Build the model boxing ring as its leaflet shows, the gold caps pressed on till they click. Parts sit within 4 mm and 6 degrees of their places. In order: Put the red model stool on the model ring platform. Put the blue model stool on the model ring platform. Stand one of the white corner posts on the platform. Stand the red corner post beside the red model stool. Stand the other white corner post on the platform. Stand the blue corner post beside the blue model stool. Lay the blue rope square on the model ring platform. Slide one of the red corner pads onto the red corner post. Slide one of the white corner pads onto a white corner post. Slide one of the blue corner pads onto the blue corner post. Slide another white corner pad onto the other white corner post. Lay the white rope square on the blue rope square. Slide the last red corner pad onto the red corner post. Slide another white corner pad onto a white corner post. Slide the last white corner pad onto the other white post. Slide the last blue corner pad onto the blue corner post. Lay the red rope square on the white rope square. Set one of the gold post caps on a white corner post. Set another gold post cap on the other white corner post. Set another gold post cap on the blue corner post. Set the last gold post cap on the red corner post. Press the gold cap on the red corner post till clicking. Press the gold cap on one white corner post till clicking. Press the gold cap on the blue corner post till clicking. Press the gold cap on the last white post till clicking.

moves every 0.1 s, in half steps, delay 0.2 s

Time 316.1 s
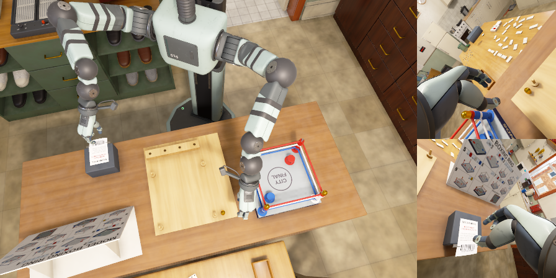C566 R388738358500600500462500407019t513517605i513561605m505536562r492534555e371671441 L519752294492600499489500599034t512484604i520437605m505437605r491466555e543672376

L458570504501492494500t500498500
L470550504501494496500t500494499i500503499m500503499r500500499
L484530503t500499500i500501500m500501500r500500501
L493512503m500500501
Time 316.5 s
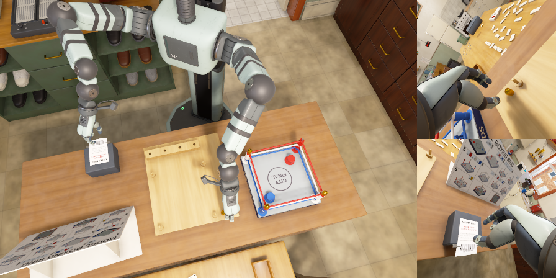C566 R388738358500600500462500407019t513517605i513561605m505536562r492534555e371671441 L510769294499600500481500598032t513483604i520439605m505439605r491466555e531680369

Lm500499501r500500501
Li500499500m500499500
hold
hold
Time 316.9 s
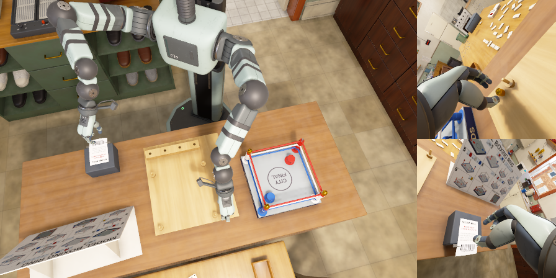C566 R388738358500600500462500407019t513517605i513561605m505536562r492534555e371671441 L508772294500600500480500598030t513482604i520439605m505439606r491466556e530681368

hold
L502496502
hold
L502498502
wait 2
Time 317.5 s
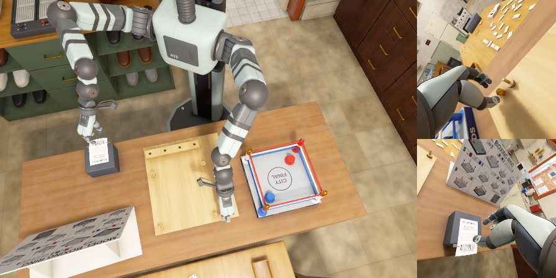C566 R388738358500600500462500407019t513517605i513561605m505536562r492534555e371671441 L508772294500600500480500598031t513482604i520439605m505439605r491466556e530681368

L500498502
L500504500
L500516498500500498500
L498524498
L500526500
L500526502
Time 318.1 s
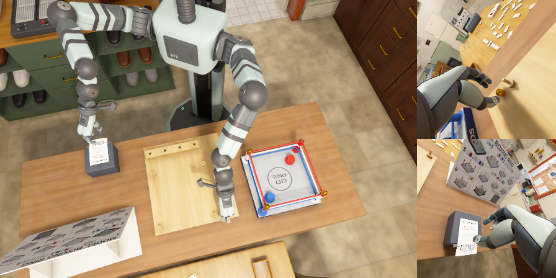C566 R388738358500600500462500407019t513517605i513561605m505536562r492534555e371671441 L508774294500600500480500598031t513482604i520439605m505439605r491466556e529683367

L501528504
L501520504
hold
L500500502
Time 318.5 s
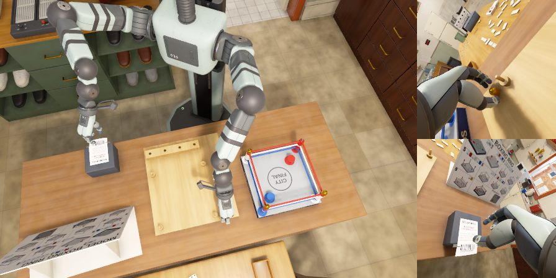C566 R388738358500600500462500407019t513517605i513561605m505536562r492534555e371671441 L508780294500600500480500598031t513482604i520439605m505439605r491466556e528686366

hold
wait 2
L498496502t500499500i500501500m500501500
Lt500495500i500505500m500505500
L499496504t500492500i500508500m500508500
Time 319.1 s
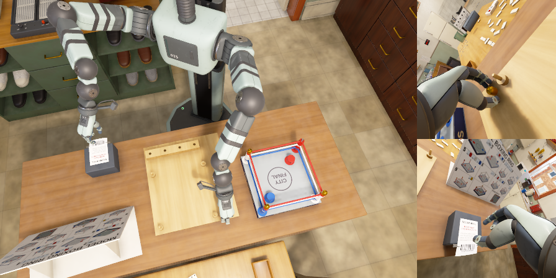C566 R388738358500600500462500407019t513517605i513561605m505536562r492534555e371671441 L508781293500600500480500598031t513482604i520439605m505439605r491466556e528687366

Lt500489500i500511500m500511500
Lt500498500i500501500m500501500
L500498502t500494498i500503499m500503499r500500498
Lt501490497i499504498m500504498
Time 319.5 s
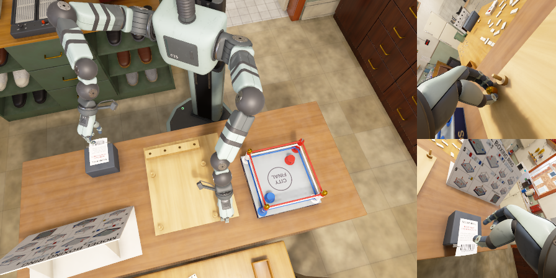C566 R388738358500600500462500407019t513517605i513561605m505536562r492534555e371671441 L508780294500600500480500598014t513474605i520447605m505447605r491466556e528686366

Lt501489497i499506499m500506498r500500497
Li499506499
L500496502r500500498
L500486502r500500498
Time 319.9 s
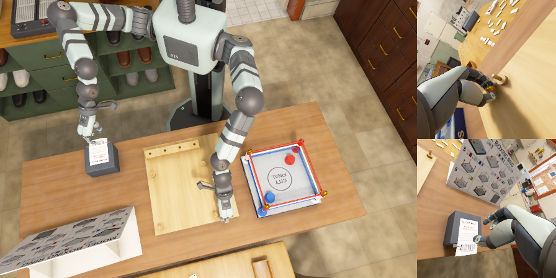C566 R388738358500600500462500407019t513517605i513561605m505536562r492534555e371671441 L508780294500600500480500598011t513471604i520447605m505448605r491466553e528686366

L504474501r500500498
L518454501r500500498
L535436500
L550418497r500499498e545462522
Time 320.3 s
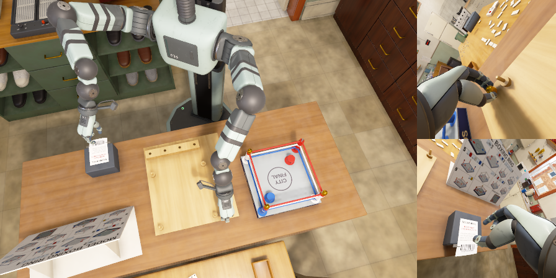C566 R388738358500600500462500407019t513517605i513561605m505536562r492534555e371671441 L509775293501600500481500598011t513472604i520448605m505448605r491466551e529683367

L560410497e548460528
L562406496
L561408499500502500500t500491497r500499498
L563412500
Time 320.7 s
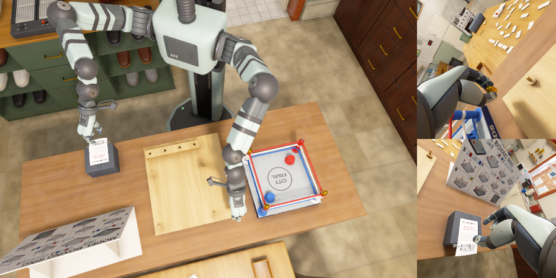C566 R388738358500600500462500407019t513517605i513561605m505536562r492534555e371671441 L519760292500600500480500598011t513472604i520448605m505449605r491465549e537676371

L566420504
L574438506
L583458511500502500500
L595478519
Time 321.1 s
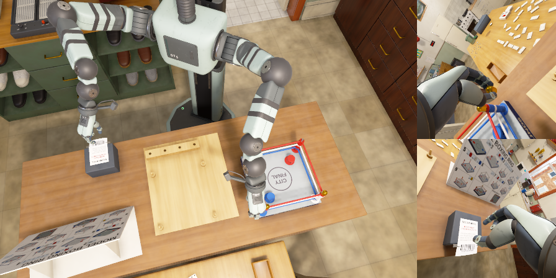C566 R388738358500600500462500407019t513517605i513561605m505536562r492534555e371671441 L533743292500600500482500598011t513472604i520448605m505448605r491464547e546668379

L603488527500502498500
L603494539500502498500
L599494548500504500500
L591496562
